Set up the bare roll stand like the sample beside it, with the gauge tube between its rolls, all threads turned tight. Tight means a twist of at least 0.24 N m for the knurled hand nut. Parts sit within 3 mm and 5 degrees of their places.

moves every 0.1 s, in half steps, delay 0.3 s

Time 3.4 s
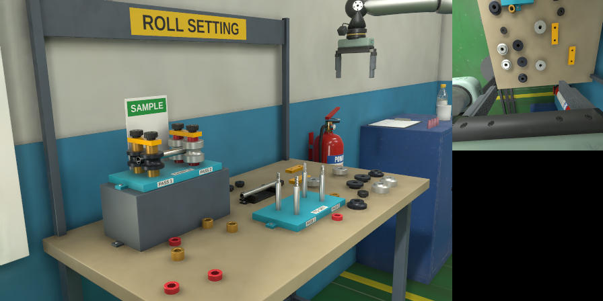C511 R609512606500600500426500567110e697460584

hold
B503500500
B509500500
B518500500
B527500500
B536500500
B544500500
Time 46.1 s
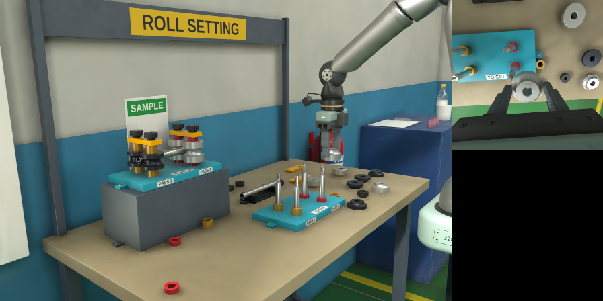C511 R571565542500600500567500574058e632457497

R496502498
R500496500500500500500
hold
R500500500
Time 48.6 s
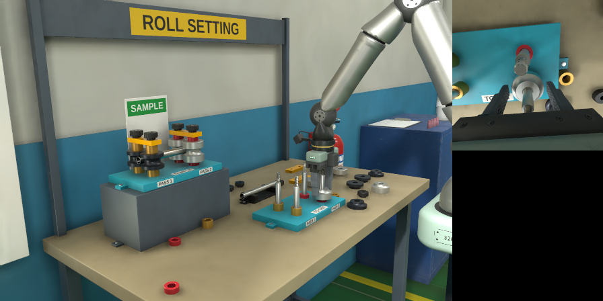C511 R567594539500600500567500574066e615464511

R521458499
R557462497
R591480494500500500503
R603508494
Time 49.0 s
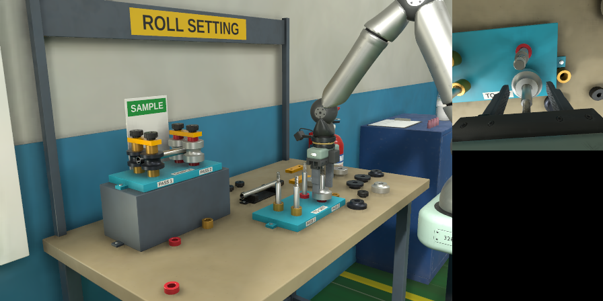C511 R569589538500600500567500574066e620462508

R591532494
R557542497
R528538499
R510524501
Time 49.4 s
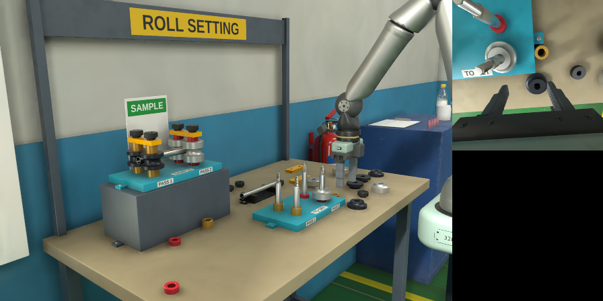C511 R589590538500600500567500574069e630458502

hold
R500500500
hold
R500502500
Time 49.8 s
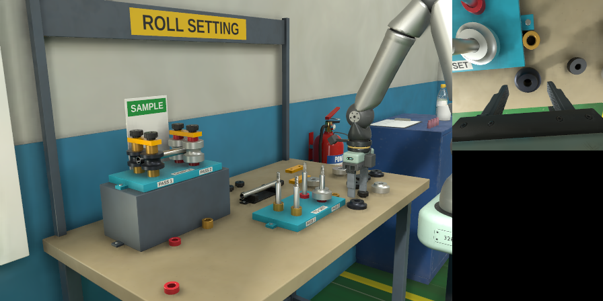C511 R593595537500600500567500574069e628459506

R500514500
R500526500e486510526
R500532500
R500532500
R500526500
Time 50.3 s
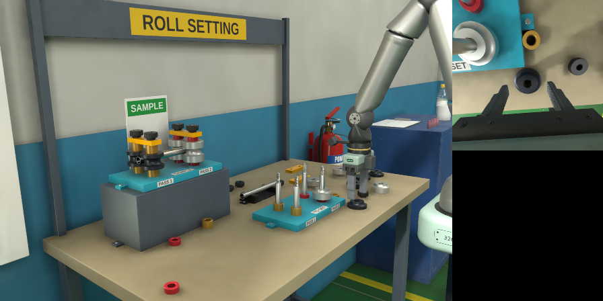C511 R593598538500600500567500574069e626460508

R500518500
hold
hold
R500500500500500500460
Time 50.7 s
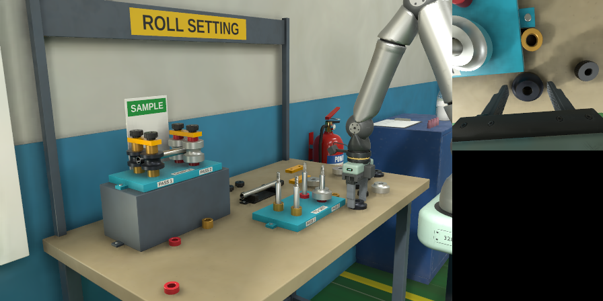C511 R593603538500600500567500574069e622462513

R500500500500500500460
R500500500500500500460
R500500500500500500490
R500500500500500500490
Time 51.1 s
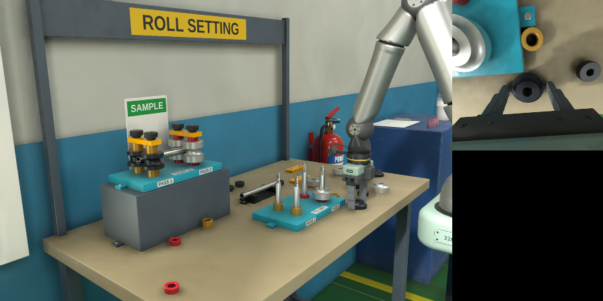C511 R593604538500600500567500574057e621463514

R500500500500500500490
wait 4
R497476499
R492450495
R474424486
R453408478
R433410469
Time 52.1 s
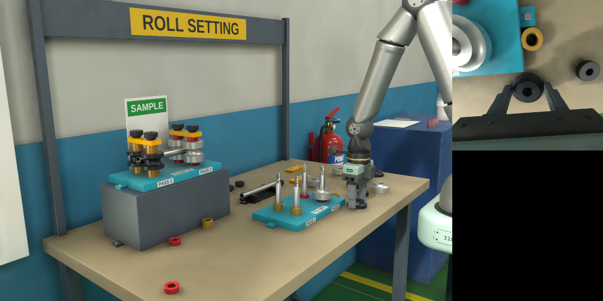C511 R592601537500600500567500574058e625461509

R419422462
R408434457
R404442454
R402452454
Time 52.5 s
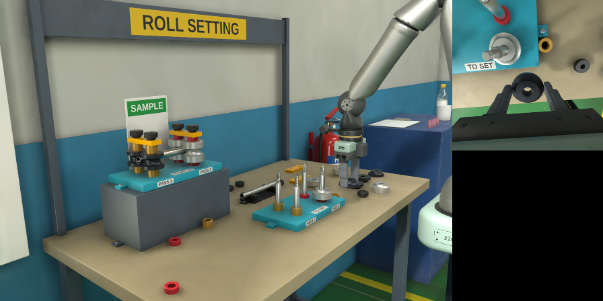C511 R581582531500600500567500574058e632457497

R399460453
R405472456
R418484460e456514521
R444502472
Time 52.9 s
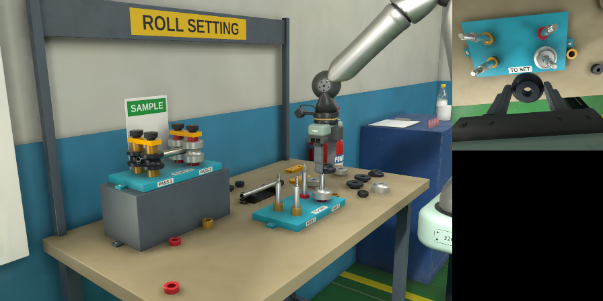C511 R562571522501600500567500574058e629457496

R470516486
R487514494
hold
R500498500
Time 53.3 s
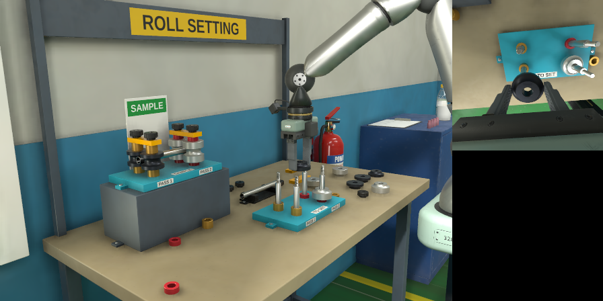C511 R544568513501600500567500574058e618461499

hold
R500500500
R503508501
R503520501
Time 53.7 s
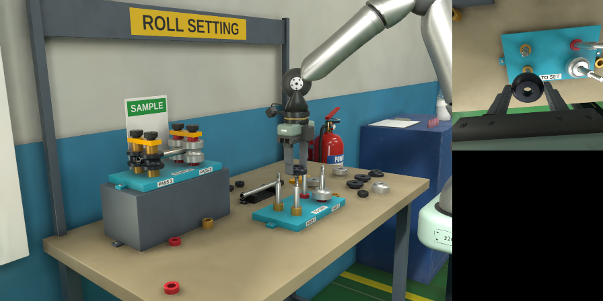C511 R543570513500600500567500574058e617461500

R500530500
R500536500
R502532499
R500528500
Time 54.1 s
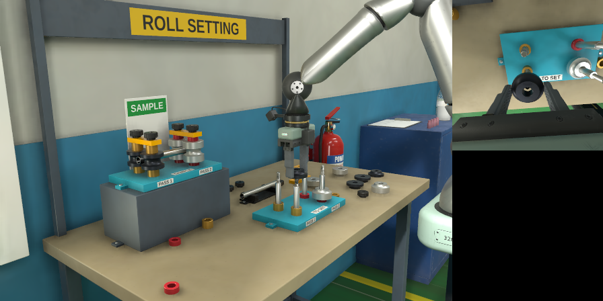C511 R543574513500600500567500574058e615462501

R500534500
R500544500
R500550500
R500548500
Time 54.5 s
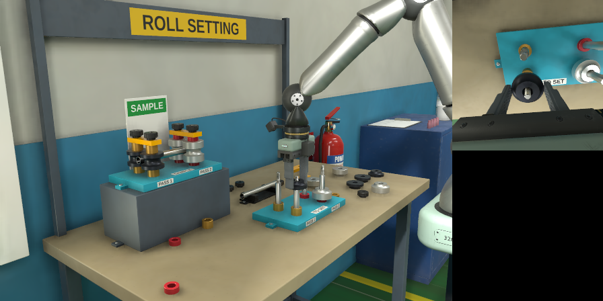C511 R543582513500600500567500574058e611464503

R500536500
R500522500
R502510499
hold
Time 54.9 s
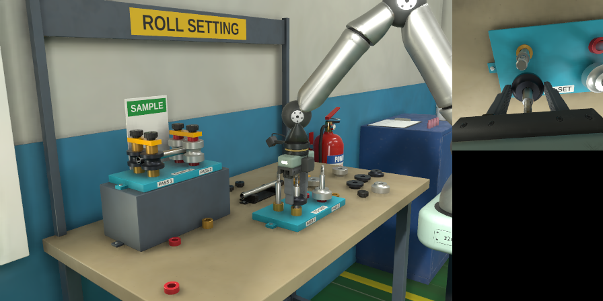C511 R543592513500600500567500574058e604467505

R500498500
hold
R500500500500500500510
R500500500500500500508
R500496500
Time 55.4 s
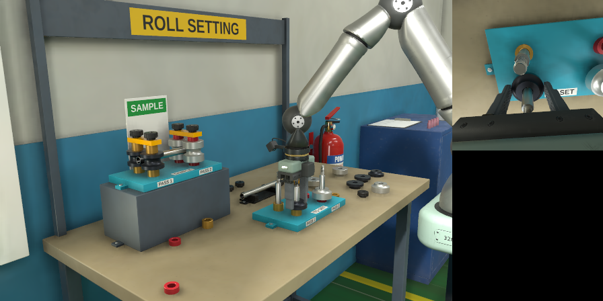C511 R543594513500600500567500574058e604468505

R500472500
R500444500
R504412502
R510394508
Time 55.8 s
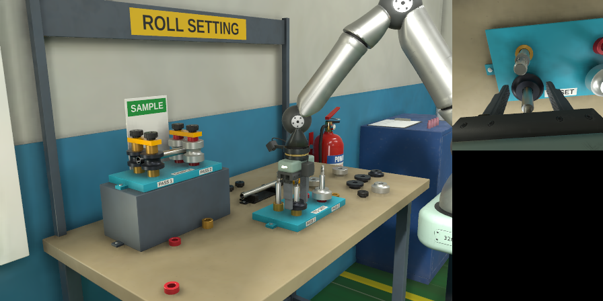C511 R543593513500600500567500574066e605467505

R535398525
R558418543
R581452560
R593482568
